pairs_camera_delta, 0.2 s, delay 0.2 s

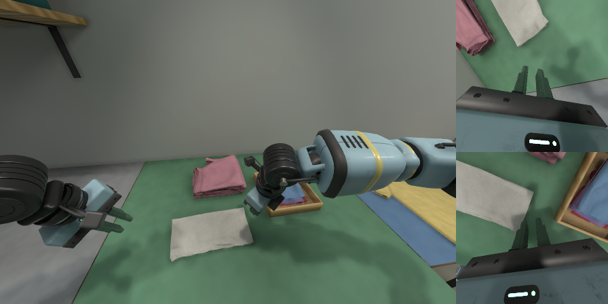R 88 171 467, -10 69 72, 72 -45 53, 17. L -259 172 371, 21 59 78, -52 74 -42, 18. Base. Head -6 34. Camera 502, 0 -83 -56

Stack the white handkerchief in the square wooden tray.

R: position x=-9 y=+4 z=+7 rotation rx=-5.4 ry=+12.8 rz=+7.3 grip=+7 | L: position x=-16 y=-18 z=-12 rotation rx=-3.3 ry=+3.8 rz=+9.0 grip=+10 | base forward=+0 left=+0 turn_left=+0.0
